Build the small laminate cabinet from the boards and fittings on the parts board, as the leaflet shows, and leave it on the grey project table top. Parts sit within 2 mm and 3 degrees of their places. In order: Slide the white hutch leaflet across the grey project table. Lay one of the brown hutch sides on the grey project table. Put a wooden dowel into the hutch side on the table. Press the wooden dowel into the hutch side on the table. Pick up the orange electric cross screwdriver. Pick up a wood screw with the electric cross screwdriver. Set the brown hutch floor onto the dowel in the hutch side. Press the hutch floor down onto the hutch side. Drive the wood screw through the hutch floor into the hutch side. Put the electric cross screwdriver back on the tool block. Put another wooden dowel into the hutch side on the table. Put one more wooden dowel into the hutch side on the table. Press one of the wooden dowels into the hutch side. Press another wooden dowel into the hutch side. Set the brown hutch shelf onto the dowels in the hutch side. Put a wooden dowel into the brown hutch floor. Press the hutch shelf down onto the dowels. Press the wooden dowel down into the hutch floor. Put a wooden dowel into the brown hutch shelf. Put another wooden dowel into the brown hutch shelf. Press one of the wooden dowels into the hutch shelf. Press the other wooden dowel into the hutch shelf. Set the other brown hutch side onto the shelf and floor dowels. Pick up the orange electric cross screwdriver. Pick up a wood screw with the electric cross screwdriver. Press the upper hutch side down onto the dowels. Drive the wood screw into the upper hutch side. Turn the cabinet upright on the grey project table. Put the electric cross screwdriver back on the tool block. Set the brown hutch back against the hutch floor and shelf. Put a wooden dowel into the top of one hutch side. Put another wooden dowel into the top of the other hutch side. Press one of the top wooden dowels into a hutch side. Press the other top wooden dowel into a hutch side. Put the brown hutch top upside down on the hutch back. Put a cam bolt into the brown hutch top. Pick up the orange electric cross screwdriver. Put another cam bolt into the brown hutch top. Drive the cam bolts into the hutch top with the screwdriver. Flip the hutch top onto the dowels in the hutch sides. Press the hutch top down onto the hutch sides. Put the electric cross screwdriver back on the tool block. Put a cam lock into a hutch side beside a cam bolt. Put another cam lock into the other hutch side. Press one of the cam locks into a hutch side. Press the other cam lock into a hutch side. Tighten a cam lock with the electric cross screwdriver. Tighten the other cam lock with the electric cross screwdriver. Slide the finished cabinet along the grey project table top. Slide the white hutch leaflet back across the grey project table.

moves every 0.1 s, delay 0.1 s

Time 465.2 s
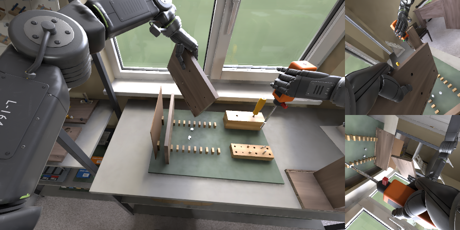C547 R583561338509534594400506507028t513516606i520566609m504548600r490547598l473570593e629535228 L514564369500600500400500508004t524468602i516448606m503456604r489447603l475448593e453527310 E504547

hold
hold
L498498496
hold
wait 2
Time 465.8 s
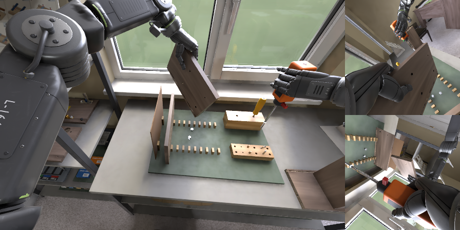C547 R583561338509534594400506507028t513516606i520566609m504548600r490547598l473570593e629535228 L514564369500600500400500509004t524468602i516448606m503456604r489447603l475448593e452526310 E504547

hold
R499497498 L499497498
R499492498e500495501 L499493498e503497501
R499485497e500488501 L499485497e503489501
R499476497e500479501 L498476497e502480500
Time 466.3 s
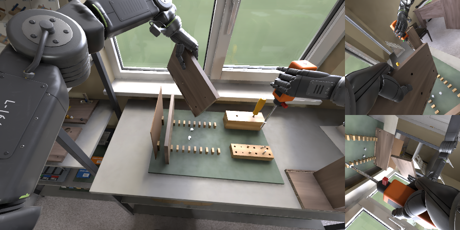C547 R583561338509534594400506507028t513516606i520566609m504548600r490547598l473570593e629536228 L514564369500600500400500509004t524468602i516448606m503456604r489447603l475448593e452527310 E504547

R498469497e500474501 L498468497e504475500
R498464497e500470501 L498464497e505472500
R499465497e500470501 L498464498e506472500
R499467498e500470501 L498467498e505472500
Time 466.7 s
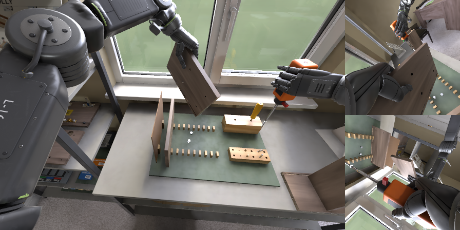C547 R582560338509534594400506507028t513516606i520566609m504548600r490547598l473570593e629536228 L514563369500600500400500508003t524468602i516448606m503456604r489447603l475448593e452527310 E504547

R499468498e500472501 L498468498e504473500
R499469498e500472501 L499469498e504473500
R499470497e500472501 L499469497e503473500
R499470497e500472501 L498470497e503473500
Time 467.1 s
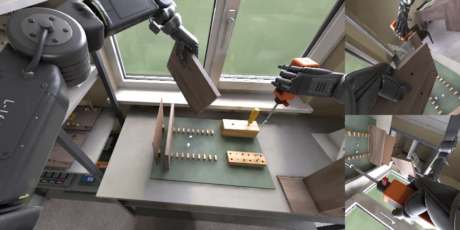C547 R582559338509534594400506507028t513516606i520566609m504548600r490547598l473570593e628536227 L514562369500600500400500508003t524468602i516448606m503456604r489447603l475448593e453527310 E504547

R499472497e500474501 L498472497e502474501
R499478497e501477502 L498478498e501477501
R499486497 L498486498e501486500
hold
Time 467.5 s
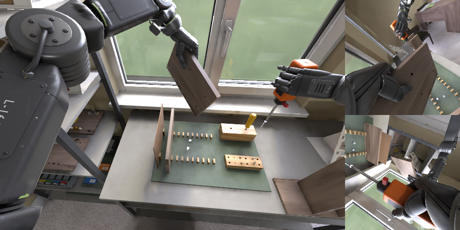C547 R583560338509534594400506507028t513516606i520566609m504548600r490547598l473570593e629536227 L514564369500600500400500508003t524468602i516448606m503456604r489447603l475448593e452527310 E504547

R499497498
hold
hold
hold
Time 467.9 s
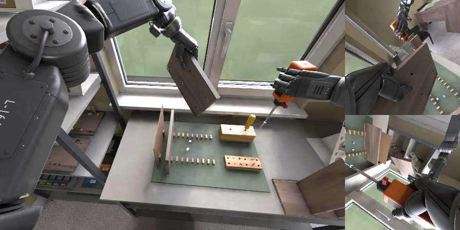C547 R583561338509534594400506507028t513516606i520566609m504548600r490547598l473570593e629535227 L514564369500600500400500508003t524468602i516448606m503456604r489447603l475448593e452526310 E504547

hold
B499498500
B498494500
B496488500
B495483500
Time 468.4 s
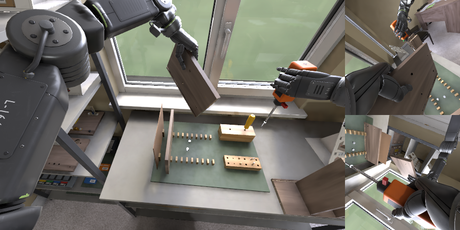C548 R583561338509534594400506507028t513516606i520566609m504548600r490547598l473570593e629535227 L514564369500600500400500508003t524468602i516448606m503456604r489447603l475448593e453526310 E504547

B493478500
B492474500
B490469500
B489464500
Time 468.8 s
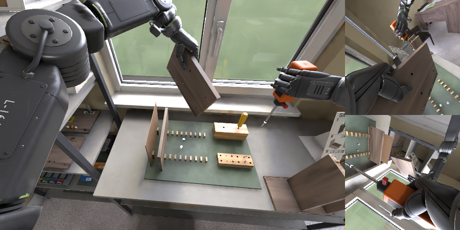C547 R583561338509534594400506507028t513516606i520566609m504548600r490547598l473570593e627535228 L514564369500600500400500508003t524468602i516448606m503456604r489447603l475448593e451526311 E504547

B487460500
B486456500
B485452500
B484449500
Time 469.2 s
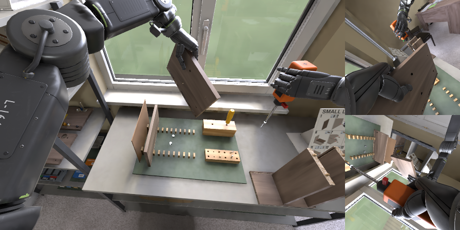C547 R583561338509534594400506507028t513516606i520566609m504548600r490547598l473570593e627535228 L514564369500600500400500509003t524468602i516448606m503456604r489447603l475448593e450526311 E504547

R500499497 L500498497 B483446500
B482443500
B481440500
B480438500
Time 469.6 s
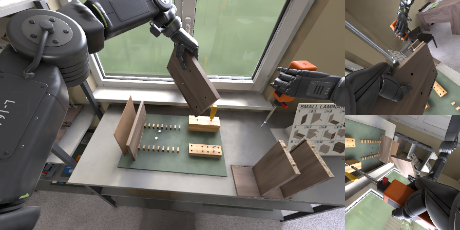C547 R583561338509534594400506507028t513516606i520566609m504548600r490547598l473570593e626535228 L514564369500600500400500508003t524468602i516448606m503456604r489447603l475448593e450526311 E504547

B479436500
B479435500
B479434500
B479433500
